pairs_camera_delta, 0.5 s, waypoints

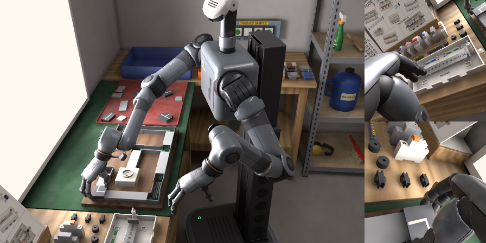R -328 270 1427, 7 83 55, -76 40 -50, 55, tips 17 11 124, 27 82 125, 6 83 125, -14 43 57. L 29 245 1126, 4 84 54, 98 -12 12, 96, tips 17 13 122, 29 -106 123, 6 -107 125, -18 -107 121. Base. Camera 1839, -4 -84 -54

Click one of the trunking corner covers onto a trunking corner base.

R: position x=+1 y=+4 z=+1 rotation rx=-1.3 ry=-0.8 rz=+1.3 grip=-15 thumb thumb_x=+2 thumb_y=+34 thumb_z=-7 index index_x=-2 index_y=-20 index_z=-3 middle middle_x=+0 middle_y=-19 middle_z=-4 ring ring_x=+0 ring_y=+0 ring_z=+0 | L: position x=+0 y=+0 z=+0
